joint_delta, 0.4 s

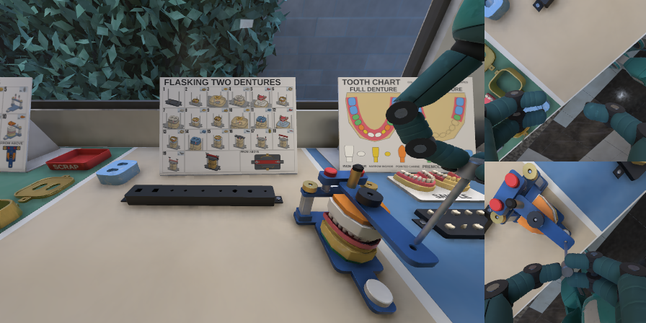R joints 85 70 -64 135 -81 91 38, 310 -180 1000, -1 -2 -100, -70 -71 2, 2, tips 0 -11 129, 12 7 130, -12 8 130. L joints 79 102 -63 126 -73 86 -95, 328 356 1040, 0 -1 -100, -74 -67 1, 39, tips 0 28 129, 12 -28 130, -12 -28 130. Torso joints 485. Base. Head 0 28. Camera 199 0 1069, 88 0 -47, 0 -100 0

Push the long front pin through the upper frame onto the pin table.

R488499494503484494500498t500504498i500497498m500495497 L500500500500500500500499t500500500i500500500m500500500 B500500500
